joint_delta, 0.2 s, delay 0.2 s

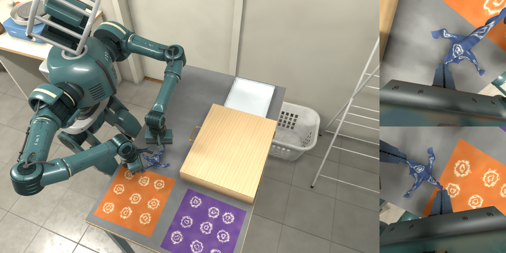R joints 111 61 -125 128 -96 62 -156, 377 -219 54, 13 13 -98, 67 -74 -1, 2. L joints 91 -1 -104 85 -89 76 -164, 401 -86 25, 1 0 -100, -94 -35 0, 2. Torso joints 350. Base. Camera 827 -661 1091, -27 55 -79, 92 38 -5

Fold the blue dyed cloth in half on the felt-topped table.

R482444512492498497520498 L509590491599482484529501 B500500500
